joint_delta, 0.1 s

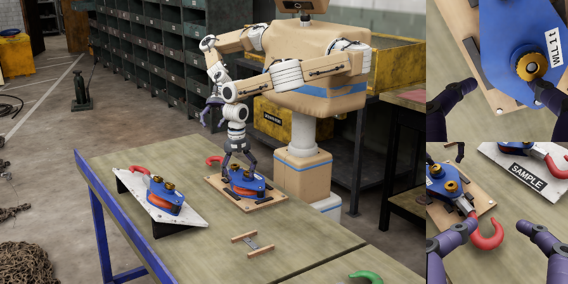R joints 58 70 -100 139 -1 -31 154, 340 -155 172, 55 60 -57, 74 -67 0, 46, tips 0 -31 146, 0 31 147. L joints 91 8 -112 81 -70 3 146, 400 146 83, -1 3 -100, -95 30 2, 60, tips 0 45 147, 0 -32 147. Torso joints 618. Base. Camera 1147 1406 807, -43 -82 -37, -88 47 -4

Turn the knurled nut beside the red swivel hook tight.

R502514501503498512501499t500500500i500500500 L500485512518497491540480t500479498i500496500 T497
